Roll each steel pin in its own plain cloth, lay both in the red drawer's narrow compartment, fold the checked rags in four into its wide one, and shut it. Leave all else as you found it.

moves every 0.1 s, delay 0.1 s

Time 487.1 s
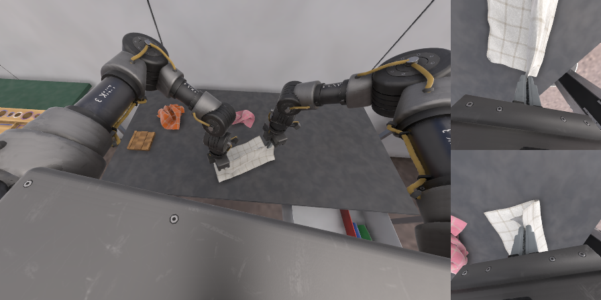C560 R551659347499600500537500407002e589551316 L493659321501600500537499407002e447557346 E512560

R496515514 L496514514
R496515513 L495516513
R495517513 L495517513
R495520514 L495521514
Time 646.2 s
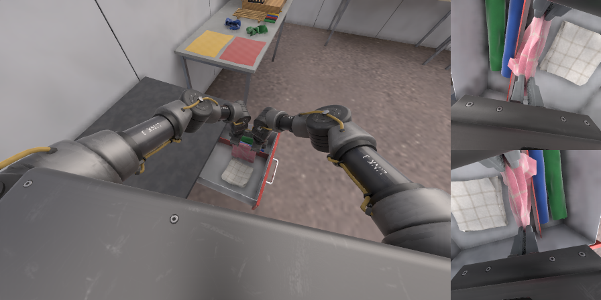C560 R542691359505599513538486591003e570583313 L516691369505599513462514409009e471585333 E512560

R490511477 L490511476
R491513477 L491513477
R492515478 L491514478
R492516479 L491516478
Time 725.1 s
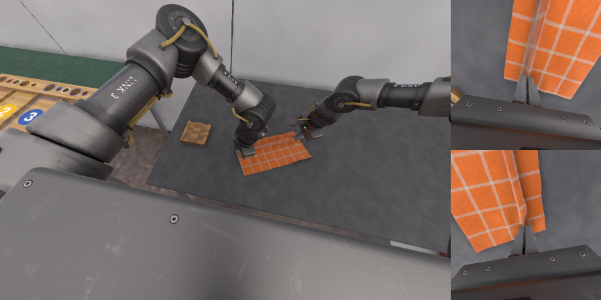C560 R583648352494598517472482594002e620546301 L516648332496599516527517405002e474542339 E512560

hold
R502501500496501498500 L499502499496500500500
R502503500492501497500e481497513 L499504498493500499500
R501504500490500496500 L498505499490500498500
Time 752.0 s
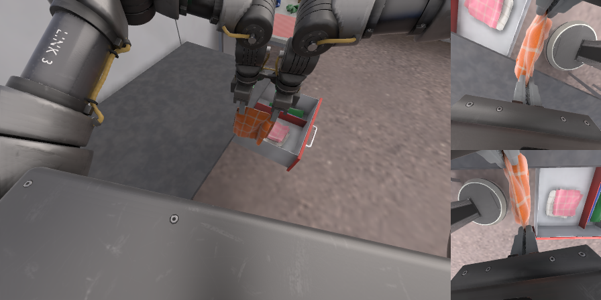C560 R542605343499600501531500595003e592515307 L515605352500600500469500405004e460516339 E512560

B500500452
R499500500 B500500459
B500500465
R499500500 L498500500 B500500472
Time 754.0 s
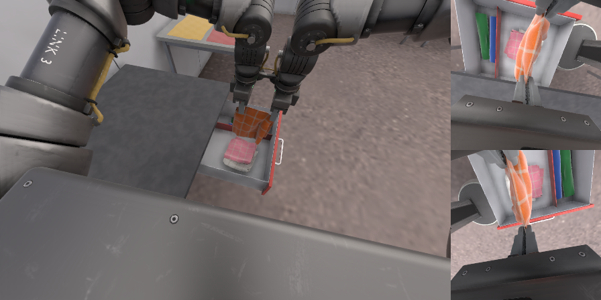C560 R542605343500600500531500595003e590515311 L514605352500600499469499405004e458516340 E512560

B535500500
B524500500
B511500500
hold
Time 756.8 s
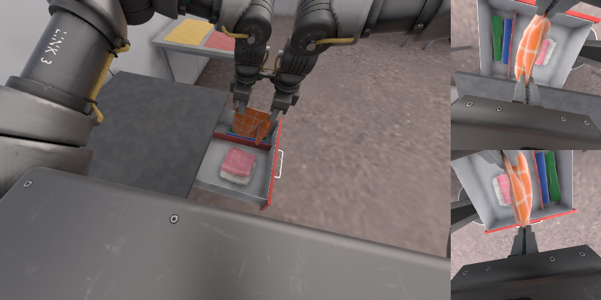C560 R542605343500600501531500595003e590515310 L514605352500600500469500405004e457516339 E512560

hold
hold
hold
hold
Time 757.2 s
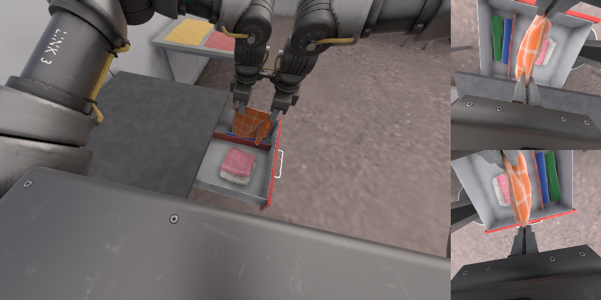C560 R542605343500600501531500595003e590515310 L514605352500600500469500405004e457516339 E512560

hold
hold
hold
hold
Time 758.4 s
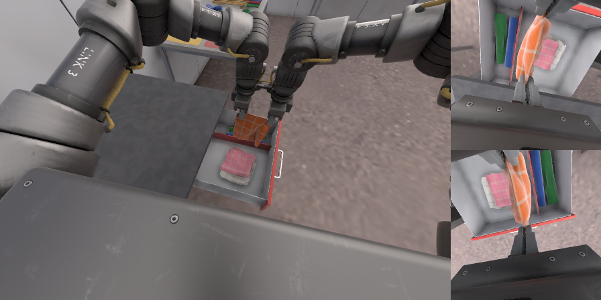C560 R544623352501600504528496596003e588529314 L517623360501600503472503404004e462530341 E512560

R504539514504499499500 L505539513504499499500
R505538514504500499500 L504538513504500499500
R505537513504500499500 L504537512504500498500e508525500
R504535511504500499500 L504534511504500498500e506522500
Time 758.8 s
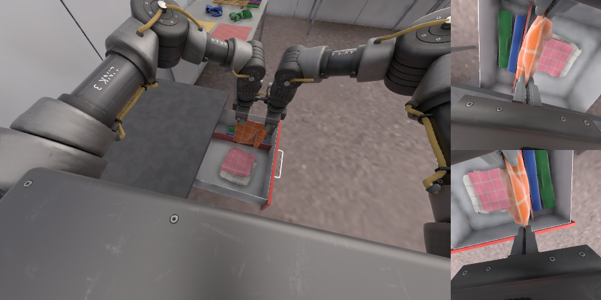C560 R546638358502600509527491596003e585539317 L519638365502600508473508404004e466542342 E512560

R503532508504500499500 L503531508504500499500
R502528505504500499500 L502528505504501499500
R501526502 L501526502
R500524500 L500524500
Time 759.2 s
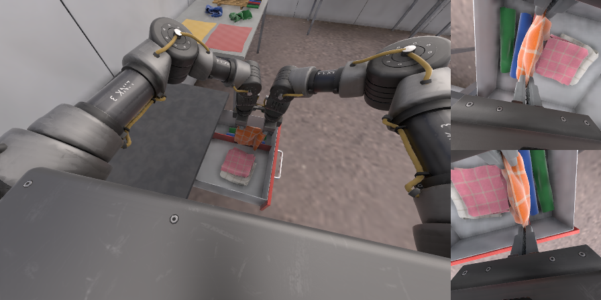C560 R548651361503599513527486595003e584549318 L520651368503599512473513405004e468551342 E512560

R498520499 L498520498
R497517497 L497516497
R495511494 L495511495
R493507491 L493507492
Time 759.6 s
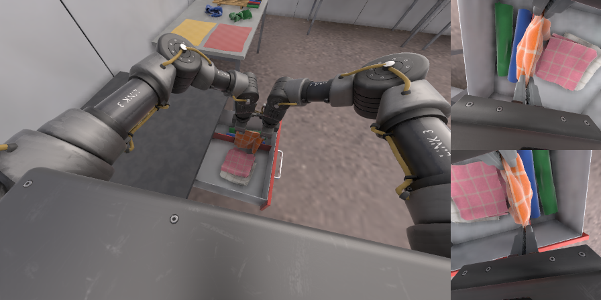C560 R547659360503599514527486595003e582554318 L519659368504599513473513405004e468556341 E512560

R491504488 L491504487
R489503485 L489503484
R487503482 L487503482e486496504
R487504480 L486504480e487496504
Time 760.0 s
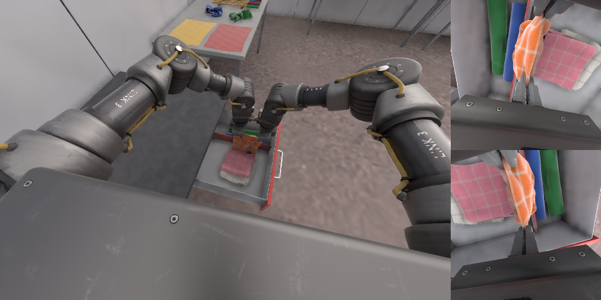C560 R543660355503599514527486595003e582555318 L515661363504599513473513405004e463556343 E512560

R487507479e495503501 L486506479
R487509478 L487509478
R487511478 L487511478
R487513477 L487513478
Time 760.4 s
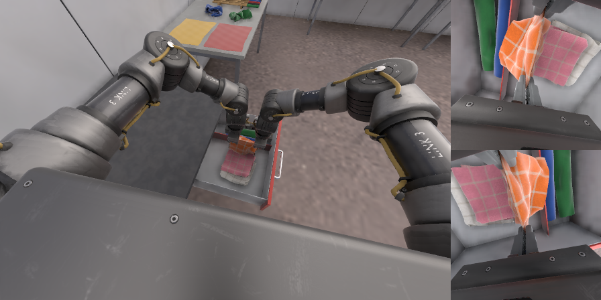C560 R538662347503599514527486595003e580557318 L510663355504599513473513405004e459556344 E512560

R492509485 L492509484
R496503493
hold
hold
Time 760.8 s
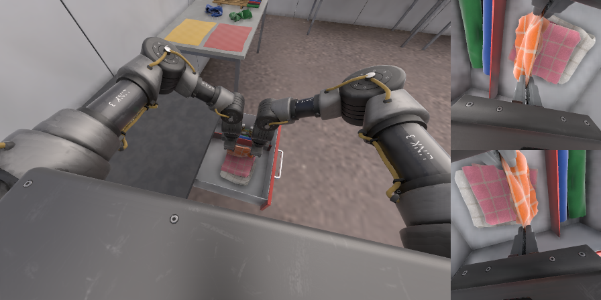C560 R535665342503599514527486595003e579559318 L507666349504599513473513405004e458558344 E512560

hold
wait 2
L501500500
hold
hold
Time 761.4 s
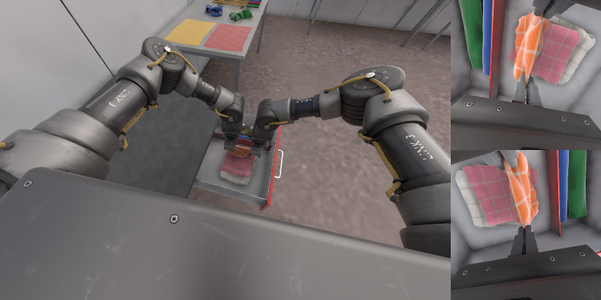C560 R535665342503599514527486595003e579559318 L508666349504599513473513405004e458558344 E512560

hold
R498504493 L497504493
R495509487 L495508487
R493512482 L493511482
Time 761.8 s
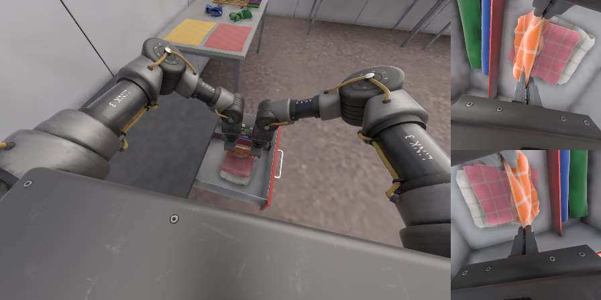C560 R534667340503599514527486595003e579560318 L507667347504599513473513405004e457559344 E512560

R493512483 L493511482
R494512482 L493512482
R495513482e493508500 L494513483
R495513483e493508500 L495513482
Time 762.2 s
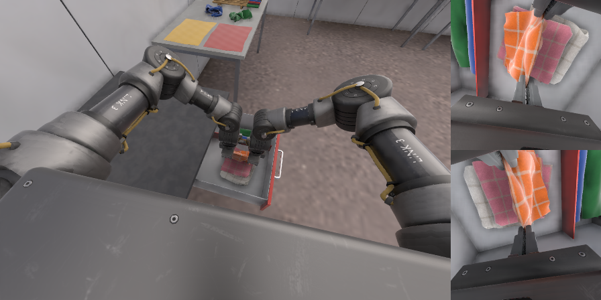C560 R532672333503599514527486595003e577564318 L504672340504599513473513405004e456563344 E512560

R495513483e495511499 L495513483e494518498
R495513483 L495513483e495520497
R496514483 L495514483
R496514484 L496514483
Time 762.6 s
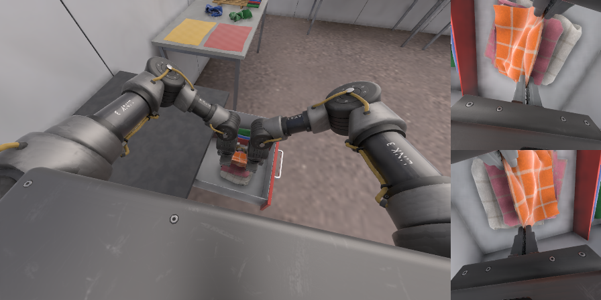C560 R530677326503599514527486595003e575569317 L502677334504599513473513405004e455570343 E512560

R496514485 L496513485
R497509490 L498509490
hold
hold
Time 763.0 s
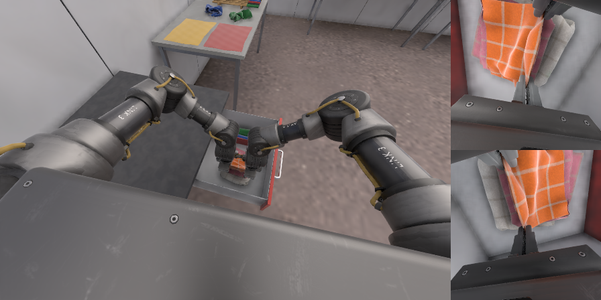C560 R529681322503599514527486595003e574573316 L501681330504599513473513405004e455573342 E512560

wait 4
R501500500
hold
hold
hold
R500499500
hold
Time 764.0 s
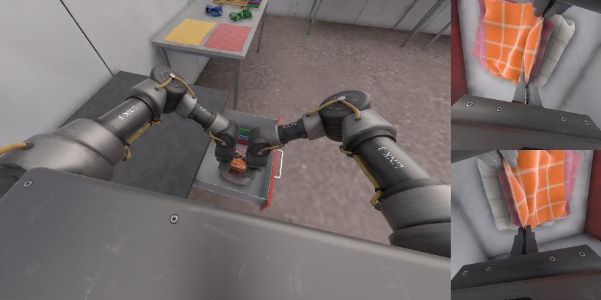C560 R529681322503599514527486595003e574573316 L501681330504599513473513405004e455573342 E512560

hold
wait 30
R499502497 L499501496
R498503494499500500515e502507498 L498503493499499500515
R498503493498500500505 L497503493498500501504
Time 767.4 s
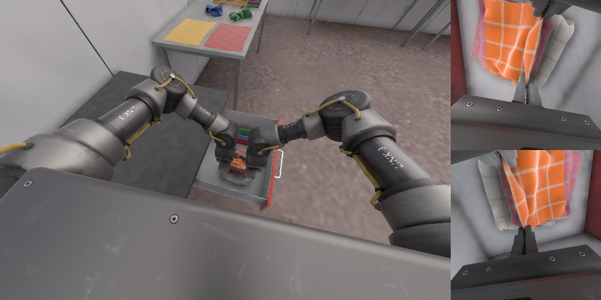C560 R529681321503599513526486595003e574573316 L501681328504599512473513405010e455574342 E512560

R499501494498501501510 L498501495498500501504
R499500496 L499500497
R499500496499500500513 L500500496499500500510
R499500496499500500500 L499500496499500500500
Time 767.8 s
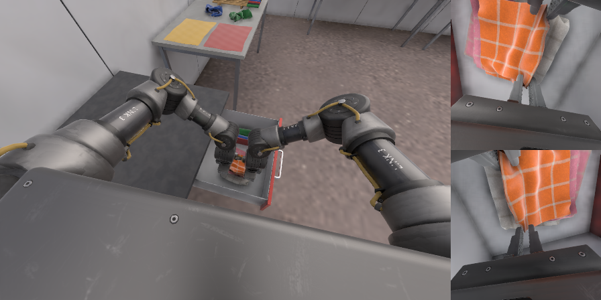C560 R528681320502599511527489596020e575575316 L500681327503599510473511404020e455574342 E512560

R499500496498500500506 L499499496498500500506
R499500496 L499499496
R499499497499500501504 L499499496499500501504
R499498495498500501500 L499499495498500501500
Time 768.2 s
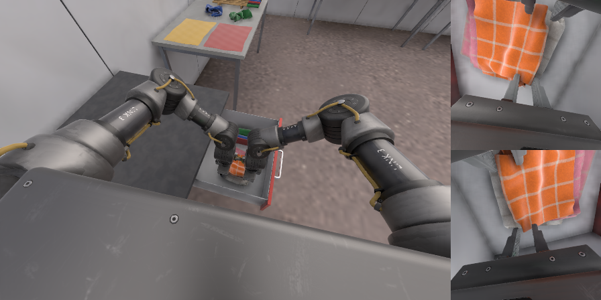C560 R528681318502600509527490596030e575575316 L500681325502600509473509404030e455575342 E512560

R499497495497500501503 L499498494497500501503
R498497494496500501500 L498497494496500501500
R498497494496500501500 L498497495496500501500
L498498497
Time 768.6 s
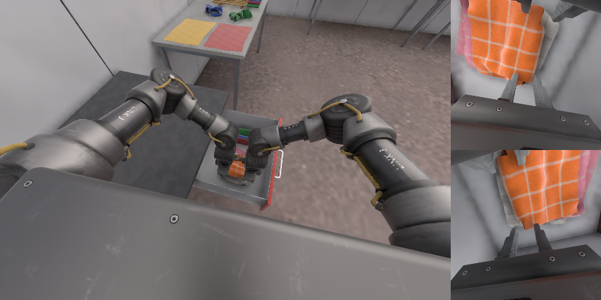C560 R527680316501600505527495596033e576574316 L500680323501600504473504404033e455574342 E512560

L499499498
hold
hold
hold
R499495498499500500503 L500495499499500500503
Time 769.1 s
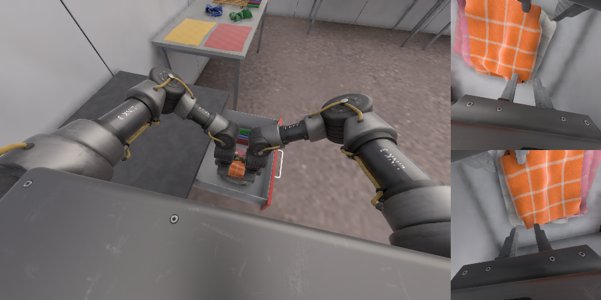C560 R527680316501600504527496596033e576574316 L499680323501600503473503404033e454574342 E512560

R499489497498500500504 L500489498498500501504
R499482497498500501500 L499481498498500501500
R500476498498500501500 L500476498498500501500
R501468500 L500468500e499473506
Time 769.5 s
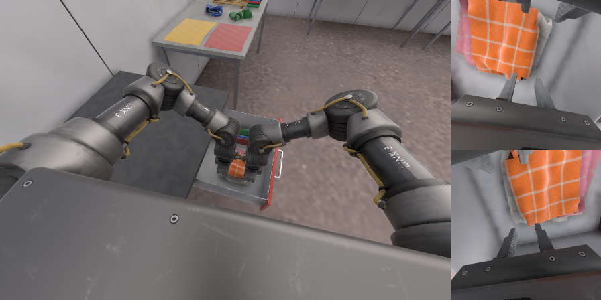C560 R527674315500600502527499596037e578570316 L499674322500600501473501404037e454570343 E512560

R501460501499500500503 L501461501499500500503e499467506
R501454503 L501453503e497462506
R502450504 L501450504e496459505
R506452505 L499453507
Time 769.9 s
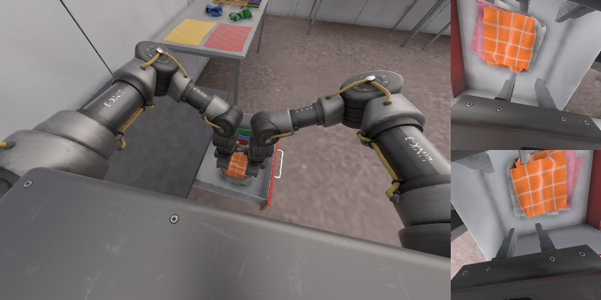C560 R527657316499600501527499596040e580557318 L499657323500600500473500404040e453556346 E512560

R511455505e513460499 L496456511e495477503
R519460506e521463495 L491459515e483467502
R527461507e528464492 L486461519e476463501
R535462509 L481462524e471461500
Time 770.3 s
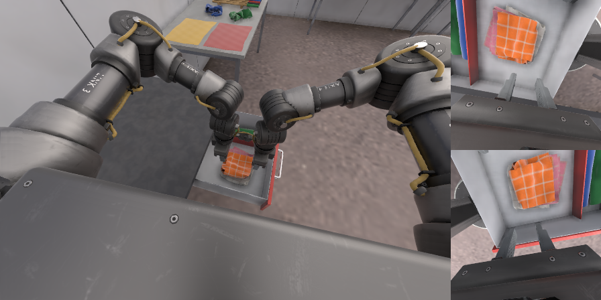C560 R534640318500600501527499596040e588542316 L496640328500600500473500404040e446542346 E512560

R537467507 L481467523
R526479505 L487478517
R511491502 L494491507
hold
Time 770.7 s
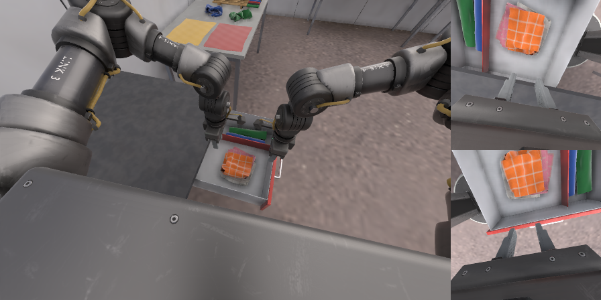C560 R544631320499600501527499596040e598535312 L491631335500600500472500404040e438534346 E512560

hold
L500500500
R505501501501496501500 L497498498500499500500
R514502504503489504500 L490496496
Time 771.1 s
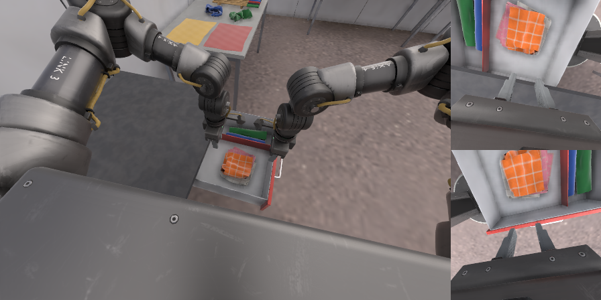C560 R545631320499600501526499597040e599535312 L491631335500600500473500404040e438534346 E512560

R522503506505483506500 L485494494500498500500
R524504506506481507500 L483494493500498500500
R523505506506481507497 L484494493500498500500
R523506506505481507497 L483494494500498500500
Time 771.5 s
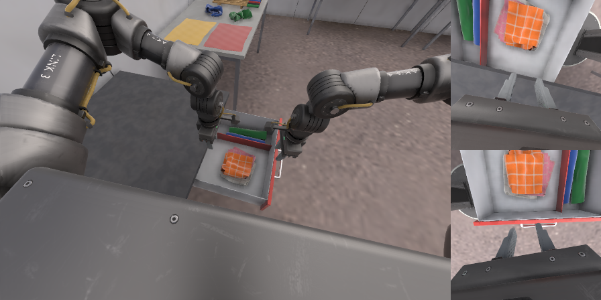C560 R553633323490599507502494600040e613537305 L484629332500600500475500403040e432532346 E512560

R522507506505481507500 L483494494500498500500
R521508505506481507500 L483494493500497500500
R519508505506481507500e530510476 L484495493
R518509504506481507500e526508477 L484495493500498500500
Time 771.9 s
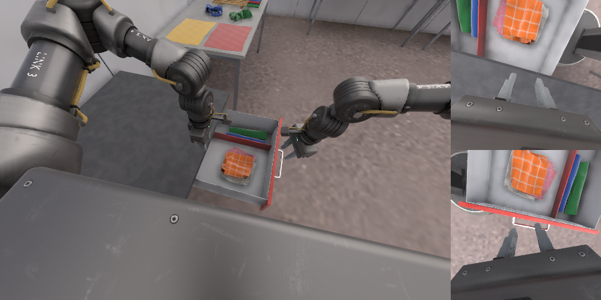C560 R561636325479597510478486596037e627542295 L478627330500600500478500402040e425531345 E512560

R517509504506481507500e524510477 L485496494500498501500
R517510504506481507500 L485496494500498501500
R516509504507482507500 L485496494499498500500
R516510505509484506500 L484495493499498500500
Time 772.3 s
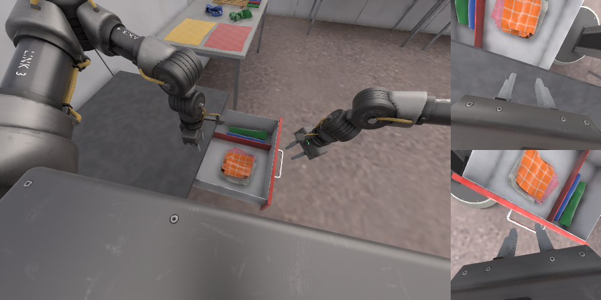C560 R568639326467594510456475587037e635546287 L472625327500600500481500402040e420529344 E512560

R515512505511486506500 L484496492500498500500
R514513505511487507500 L483496492500498500500
R515514504511487507500 L483496492500498500500e485494495
R515515504511487507500 L483496493500498500500
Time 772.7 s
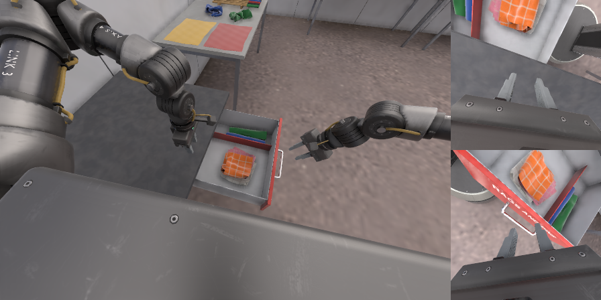C560 R574644328456589516444459573037e642552278 L466623324500600500484500401040e414528342 E512560

R514517504511487507497 L483496493500498500500
R513518505511487507497 L483497492
R512518504512487506500 L484497493500498501500
R511519503512486506500 L485497493500498501500
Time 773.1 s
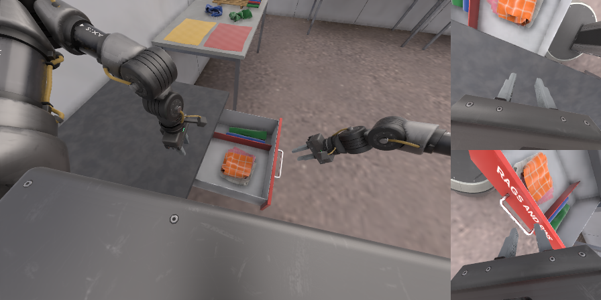C560 R579651330446581520437445555034e645559272 L459622322500600500486500401040e408527340 E512560

R510520502512487507500 L488498494e491489496
R508521503512487507500 L490498495499498500500e498475493
R505521502511487507500 L492499496e509464491
R503521501511487507500 L495499497500498500500e516460491
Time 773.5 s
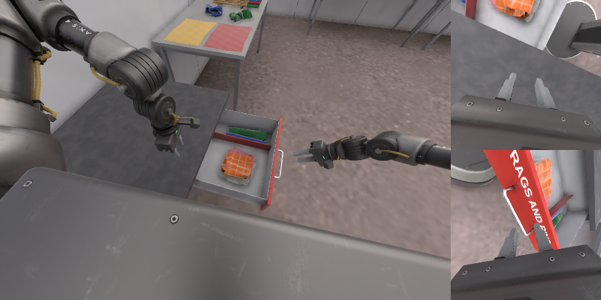C560 R582659331435573521435432533034e645566271 L455622320500600500488500401040e407519338 E512560

R500522500509489506500 L496499499e515469492
R497524501507493505500 L498498500e508482495
R492527502504497503500
R489529504503499503500
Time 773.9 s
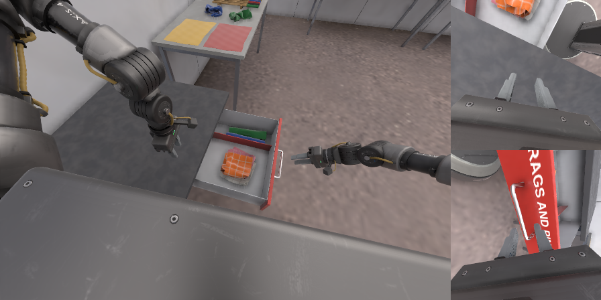C560 R581669331427566520437425519034e641575273 L454621319500600500489500401040e411511336 E512560

R489523504503499502500
hold
R499503500
R501500500500501500500
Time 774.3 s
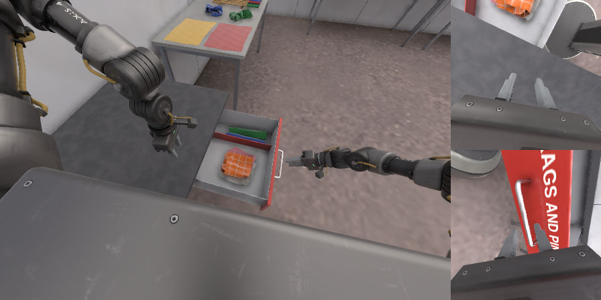C560 R578675332426564521438423516034e638580274 L454621319500600500489500401040e411511335 E512560

R500500499
R499500500
R494504501
R489509502
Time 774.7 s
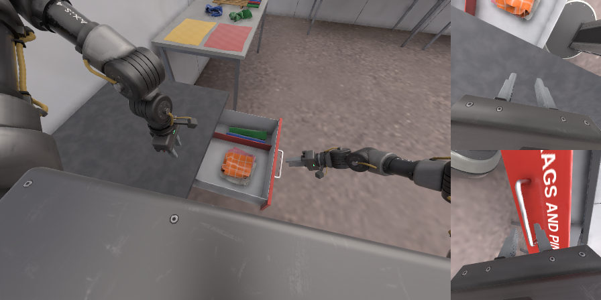C560 R578675332426564521438423517034e638581275 L454621319500600500489500401040e411511336 E512560

R486512503
R486511504
R486511503
R486511503
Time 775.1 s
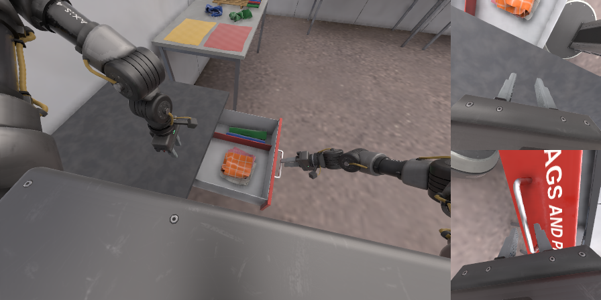C560 R572680333426564521438423517034e634585277 L454621319500600500489500401040e411511335 E512560

R492507502
R496503501
hold
hold
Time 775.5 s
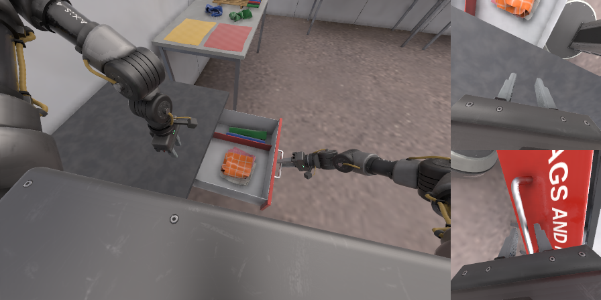C560 R570682334426564521438423517034e633587278 L454621319500600500489500401040e411511336 E512560

hold
R500500499500500500466
hold
hold
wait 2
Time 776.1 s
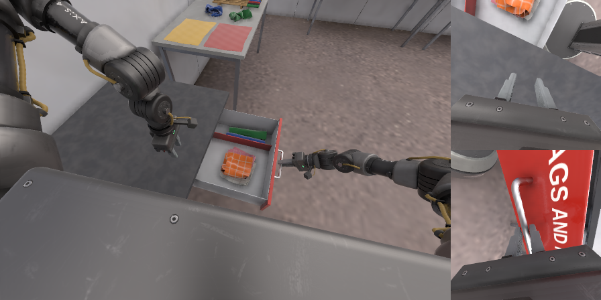C560 R570681334426564521439423517012e633587278 L454621319500600500489500401040e411511336 E512560

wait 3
R499501501
R496500501
R493500502
R490500503
R486500504
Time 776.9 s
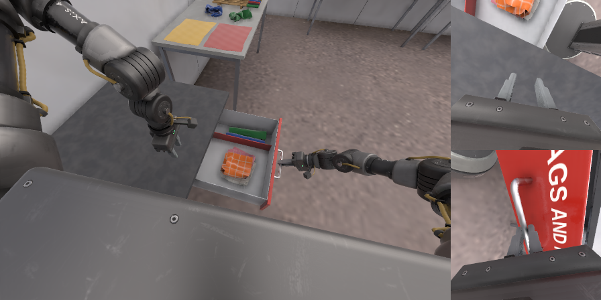C560 R568681334426564521439423517012e632587279 L454621319500600500489500401040e411511336 E512560

R484500505
R480500506e490501511
R477500507
R473500508
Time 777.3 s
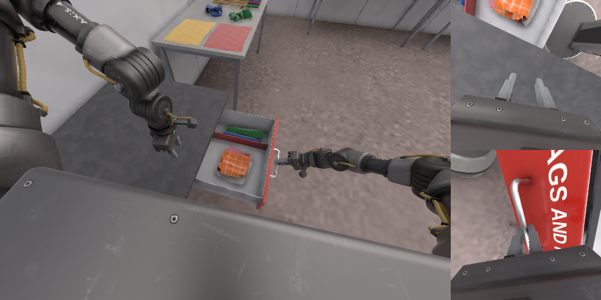C560 R563682336426564521438423517012e629587282 L454621319500600500489500401040e411511336 E512560

R470500508
R467500509
R465500509
R463500510
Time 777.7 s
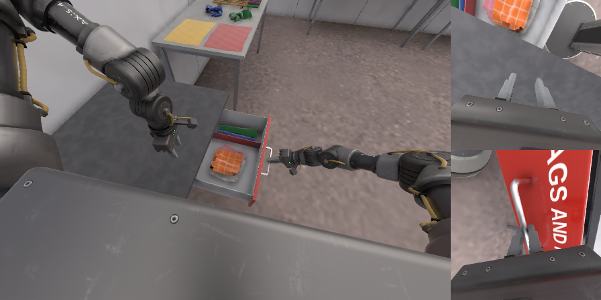C560 R552682339426564521438423517012e624590286 L454621319500600500489500401040e411511336 E512560

R461500510
R460500510
R460500510
R460500510
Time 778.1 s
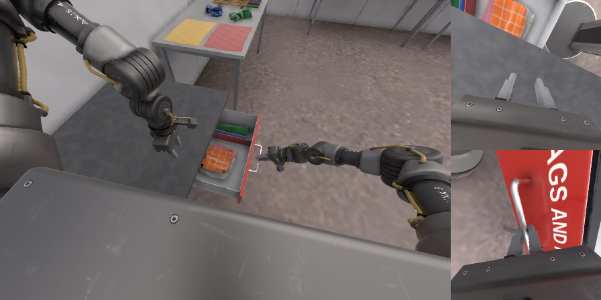C560 R538682343426564521438423518012e615593291 L454621319500600500489500401040e411511336 E512560

R459500510
R459499510
R459499510e471505515
R461499509e471504514
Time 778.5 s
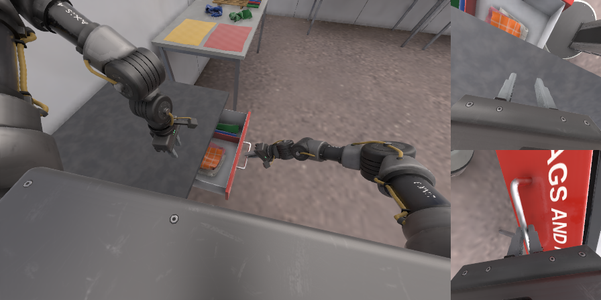C560 R524682348426564521438423518012e605595297 L454621319500600500489500401040e411511336 E512560

R462499509
R464499508
R466499507
R469499506
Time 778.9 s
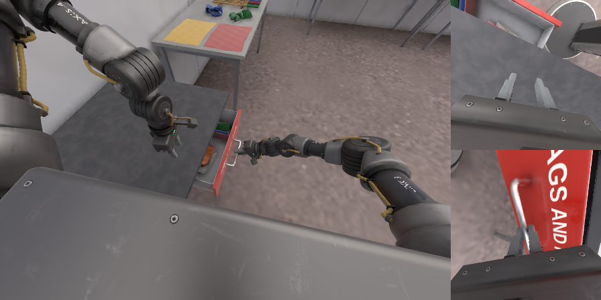C560 R510682351426564521438423518012e594597301 L454621319500600500489500401040e411511336 E512560

R471499505
R474499505
R477499504
R481499502
